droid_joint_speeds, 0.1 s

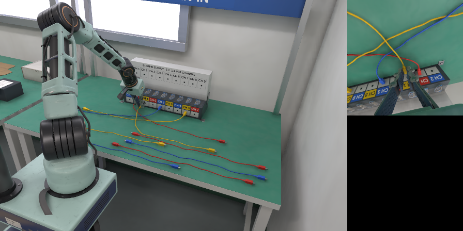R joints -40 44 -40 103 65 20 -42, 659 91 44, 50 0 -86, 1 100 0, 11. Torso joints 290. Base. Camera -407 -434 674, 82 26 -50, 34 -94 6

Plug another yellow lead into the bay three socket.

[0.04, 0.14, -0.08, -0.24, -0.10, 0.16, 0.15, 1.00, 0.000, 0.000, 0.000, 0.00]
